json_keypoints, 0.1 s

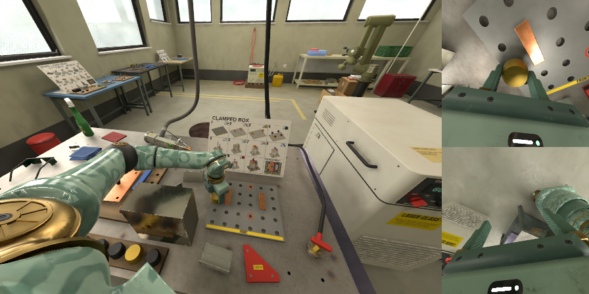R 267 -480 252, -1 0 -100, -91 42 1, 110. L 464 275 42, 0 0 -100, -36 -93 0, 52. Base. Head 33 37. Camera 151 48 606, 67 44 -60, 55 -84 0
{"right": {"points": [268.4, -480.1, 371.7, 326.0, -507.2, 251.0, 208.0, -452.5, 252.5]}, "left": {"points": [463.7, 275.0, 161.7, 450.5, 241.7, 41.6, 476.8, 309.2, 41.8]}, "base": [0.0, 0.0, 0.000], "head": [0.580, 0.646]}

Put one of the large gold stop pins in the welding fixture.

{"right": {"points": [268.0, -480.2, 371.7, 325.6, -507.3, 251.0, 207.7, -452.6, 252.5]}, "left": {"points": [462.9, 274.5, 157.6, 452.0, 246.7, 37.5, 474.0, 303.1, 37.7]}, "base": [-0.1, 0.0, 0.000]}
